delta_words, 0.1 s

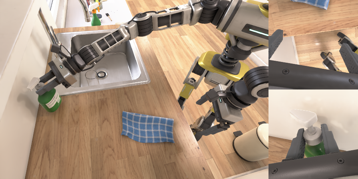R -316 418 306, -76 25 -60, -62 0 79, 30. L 270 448 226, -25 97 3, 12 0 99, 110. Camera 1471, 4 80 60, 100 -5 0

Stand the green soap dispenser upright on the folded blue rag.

R right 6 up 13 tipaway 0 close 10 L right 0 tipaway 0
